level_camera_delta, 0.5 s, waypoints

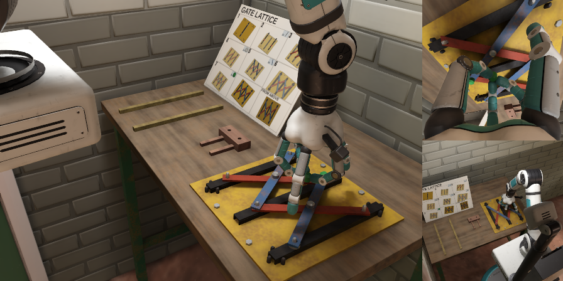R 181 441 592, 1 100 0, -70 0 71, 12, tips 0 -14 132, 89 -29 145, 8 12 132, -8 11 132, -89 -29 145. Base. Camera 512, 0 52 86, 100 0 0

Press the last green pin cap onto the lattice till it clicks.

R409517475500472501488t500506496i500500500m496495496r504495496l500500500 B499501500
